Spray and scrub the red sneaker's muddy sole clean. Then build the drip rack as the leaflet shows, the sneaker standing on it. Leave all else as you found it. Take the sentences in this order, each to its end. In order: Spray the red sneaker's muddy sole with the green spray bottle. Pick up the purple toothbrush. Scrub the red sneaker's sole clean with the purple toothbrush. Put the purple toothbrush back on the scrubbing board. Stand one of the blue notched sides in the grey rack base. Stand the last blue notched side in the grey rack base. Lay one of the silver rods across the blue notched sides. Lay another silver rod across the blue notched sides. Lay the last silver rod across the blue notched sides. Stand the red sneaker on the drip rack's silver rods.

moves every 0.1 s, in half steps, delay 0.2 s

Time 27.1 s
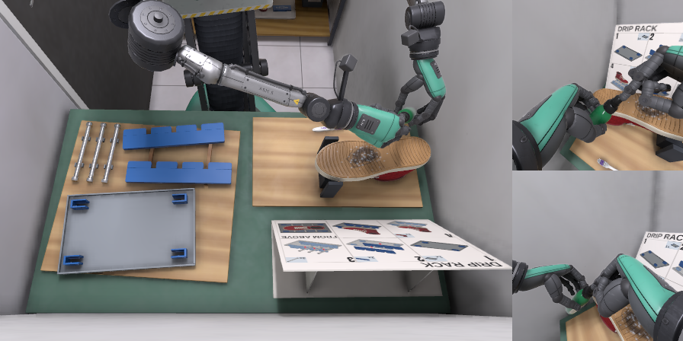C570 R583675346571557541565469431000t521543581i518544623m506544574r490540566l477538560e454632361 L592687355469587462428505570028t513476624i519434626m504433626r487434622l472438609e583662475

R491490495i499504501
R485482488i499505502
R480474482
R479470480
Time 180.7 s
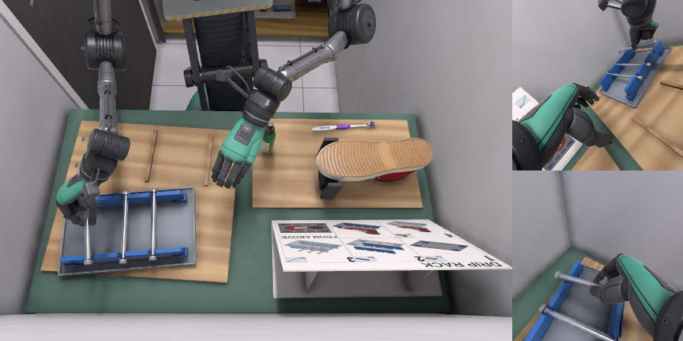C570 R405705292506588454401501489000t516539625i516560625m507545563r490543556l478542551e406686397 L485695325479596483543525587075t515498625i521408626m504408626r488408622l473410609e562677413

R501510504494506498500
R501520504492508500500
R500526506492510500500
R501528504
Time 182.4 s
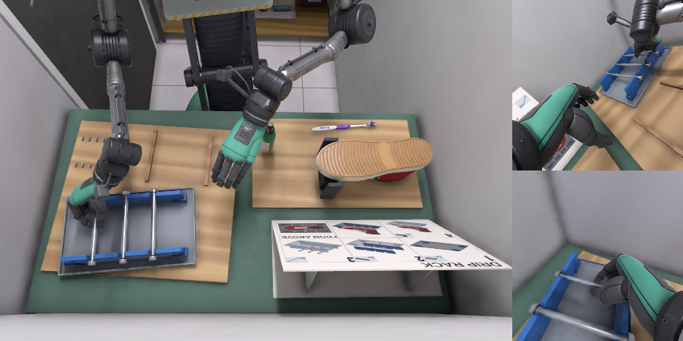C570 R406716293503585448400501496000t516538625i515561625m507545563r490543556l478542551e409688401 L485695325479596483543525587087t515504625i521401626m504402626r488402622l472405607e562677413

Rt500498500i500502500
Rt500493500i500506500m500500502r500499501l500499501
Rt500491500i500506500r500499502l500499504
Ri500504500m500499507r500498506l501498508
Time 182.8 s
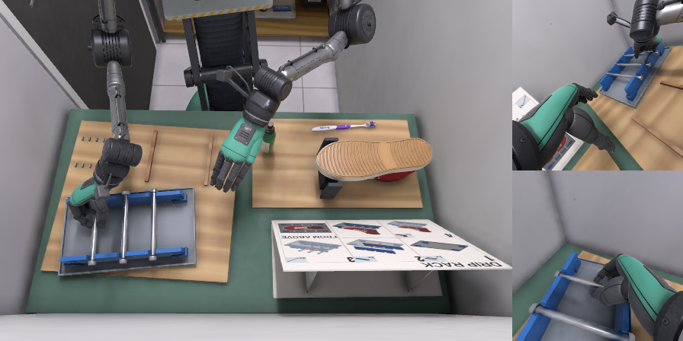C570 R406716293503585448400501496003t516536625i515563625m507545563r490543556l478542550e409688401 L485695325479596483543525587096t515510624i521397625m504396626r488396622l472397603e562677413

Rt499496500i499500500m500498508r500499504l501499508
R496502501i499498500m499499508r500497504
Ri500498500r500499505l501500506
Rl501500507
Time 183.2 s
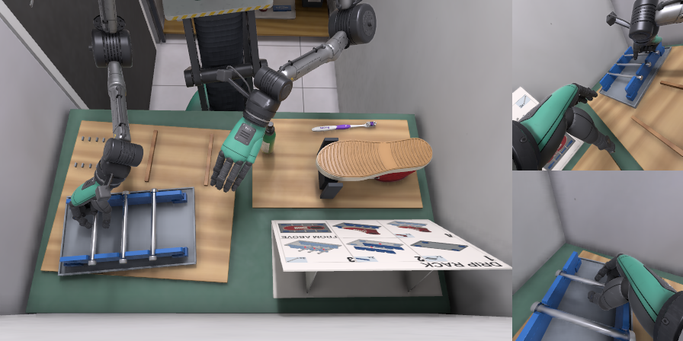C570 R407716293503585448400501496013t515528625i515568625m507543570r490541561l479539556e409688401 L485695325479596483543525587096t515511624i521396625m504396626r488396622l472397603e562677413

hold
R491502502m500500501l499502506
R491496502l499502505
R492484500l499502505 L501498498
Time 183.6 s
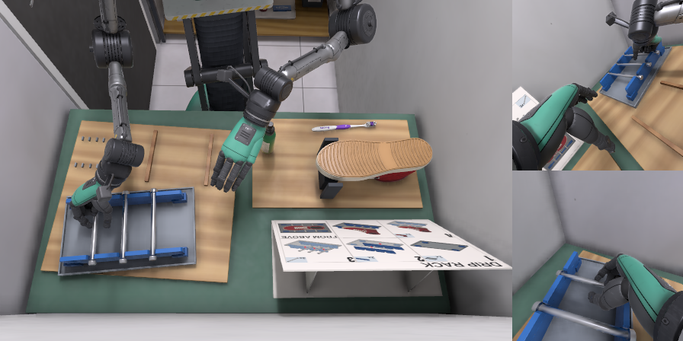C570 R407716293502586448400501497013t515527625i515567625m506543573r490540566l480537561e409688401 L485695325479596483543525587096t515511624i521396625m504396626r488396622l472397603e562677413

R496464501496494499500 L509494496501498498500
R506444502493490496500l500501500e482498505 L522488494502498494500
R517428505487484494500l500499497 L544476489501496490500
R527418507483480493500l501499496 L565466482502492486500
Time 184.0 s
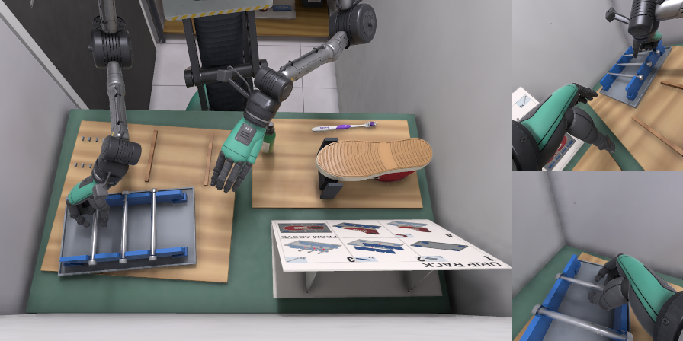C570 R406711293504585447400501495012t515527625i515567625m506543574r490540566l479539566e408688401 L486695324480596483542524587096t515511624i521396625m504396626r488396622l472397603e563676413

R533412509480476490500 L583460477502490484500
R537412508478474490500l500500498 L592454473503490482500
R538412506476472489500l500500498e481500516 L597452472503488480500
R539414509476470489500e480498513 L596454474505488481500
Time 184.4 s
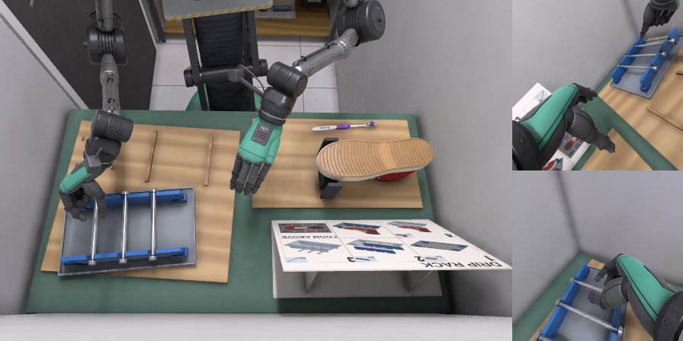C570 R412693294517577439402505480012t515527625i515567625m506543574r490540566l479538562e405688405 L501688321491598484540519590096t515511624i521396625m504396626r488396622l472397603e569670410

R541416509476470487500e483498510 L596458481505488483500
R544416512479470486500l500501499e489498503 L599468487504486486500
R551420518484470483500e494498498 L601482501504482493500
R556422523488468482500 L602496515504480499500
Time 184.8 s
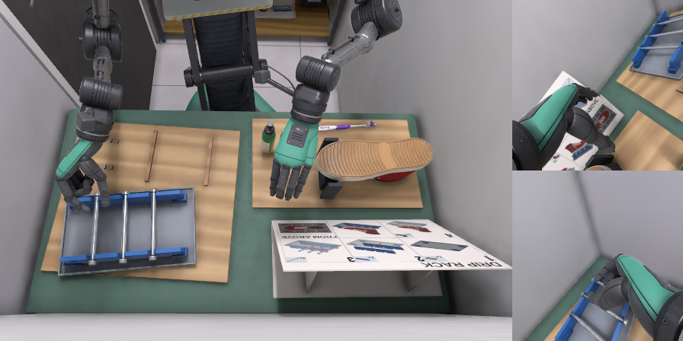C570 R423672296539562432411509456012t515527625i515567625m506543574r490540566l479538560e401688406 L524678316506599487533511594096t515511624i521396625m504396626r488396622l472397603e576663409

R561424529493468481500 L602510530502478507500
R564426532495466480500 L604520538501476511500e552488576
R566428532498466479500 L605526541501474513500e549482580
R566430532498466479500 L605526541503474513500
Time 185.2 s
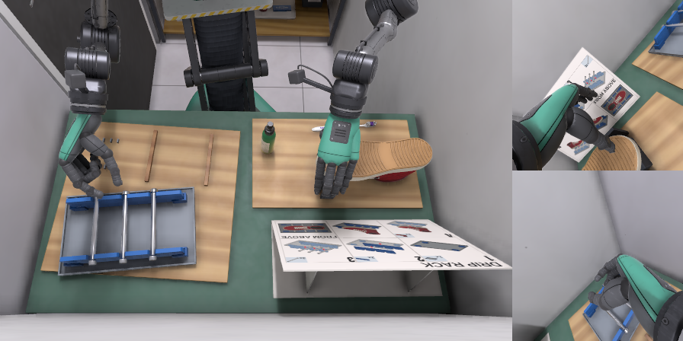C570 R435658301559553439422515439012t515527625i515567625m506543574r490540566l479539560e402688403 L543679320505599489519509598096t515511624i521396625m504396626r488396622l472397603e585660421

R568428533498466479500 L605526541503474513500
R566430530498466479500 L603524540503474511500
R559436526497468481500 L593522538503476511500
R549446524498472485500 L580518532502480509500
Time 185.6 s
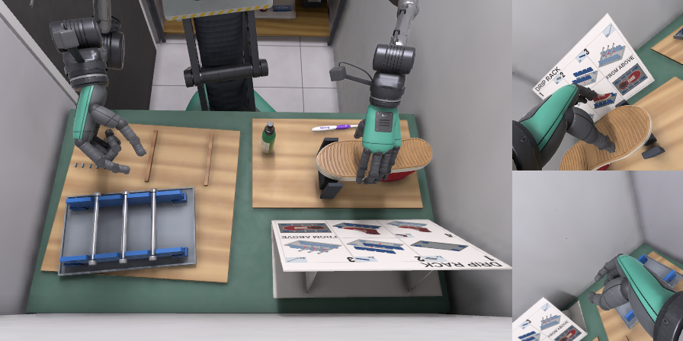C570 R450643309579541455443524422012t515527625i515567625m506543574r490540566l479539560e407686396 L565684328498600491500509600096t515511624i521396625m504396626r488396622l472397603e593655437

R537462518499480489500 L558514522502486507500
R524476511498488491500 L536508514501492504500
R510488503 L517504507
R502496501501498498500
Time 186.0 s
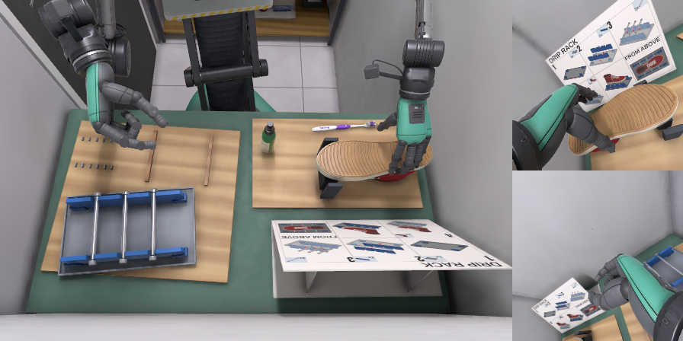C570 R460632314590532469460528413012t515527625i515567625m506543574r490540566l479539560e411684391 L580688334492599492487507599096t515511624i521396625m504396626r488396622l472397603e597650445

hold
hold
hold
Rt500496501i500505502m500500505r500500501
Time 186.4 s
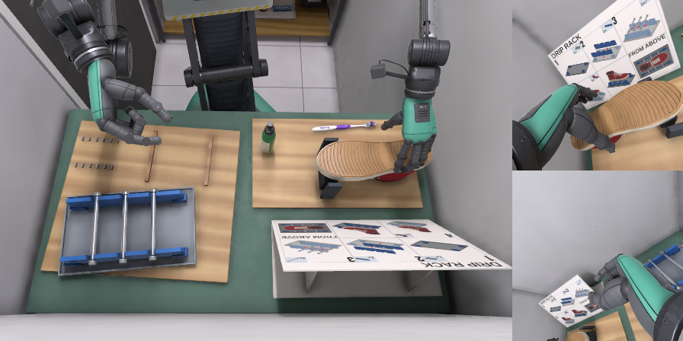C570 R461631314591530470462529412012t515527625i515567625m506543574r490540566l479539560e412684390 L581688335492599492486507599096t515511624i521396625m504396626r488396622l472397603e597649446

Rt500484502i500515502m499502520r499499514l500499504
Rt500471501i502530501m498523542r498510540l501500525
Rt500466498i505531498m498555545r496544554l497523546
Rt500475496i504521497m499554531r498561542l492558540
Ri504511497m500538510r499552517l492563518
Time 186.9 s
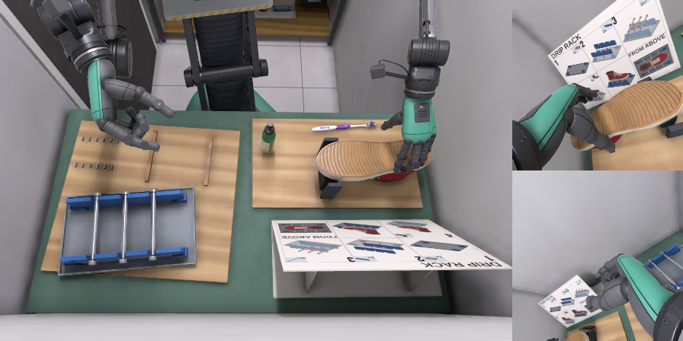C570 R461631314591530470462529412048t515507627i516589628m505552606r489541593l480536575e412684391 L581688335492599492486507599096t515511624i521396625m504396626r488396622l472397603e597650446

Rm500519500r501530500l496539500
Rr500513498l500515495
Rt500499500r500507499l501506497
Rl500505497
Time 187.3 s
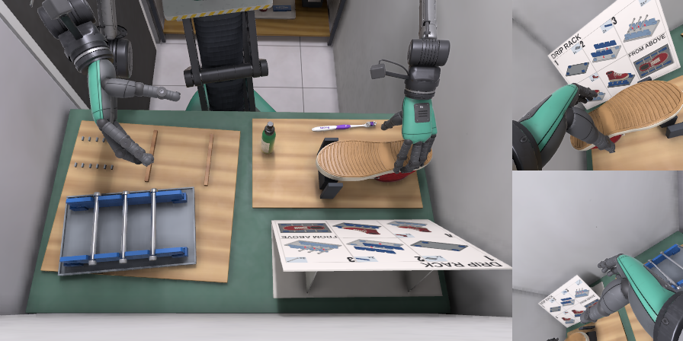C570 R461631314590530470462529412096t515489623i521604625m504603626r488602622l471599605e412684391 L581688335492599492486507599096t515511624i521396625m504396626r488396622l472397603e597650446

hold
hold
L500500500
L500506500
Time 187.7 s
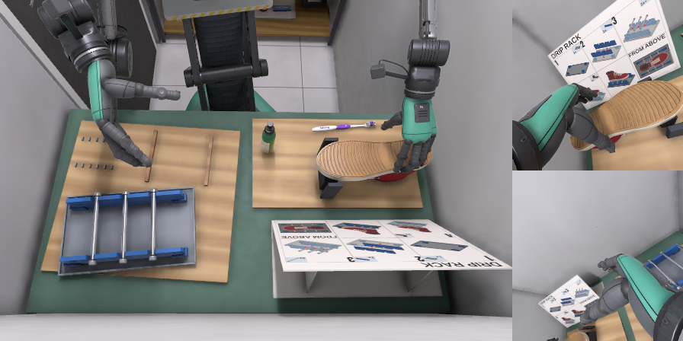C570 R461631314590530470462529412096t515488623i521604625m504606625r487607622l472602604e412684391 L581688335492599492486507599096t515511624i521396625m504396626r488396622l472397603e597650446

L499514498
L497526497501500498500
L495532495
L495536495
L497534497
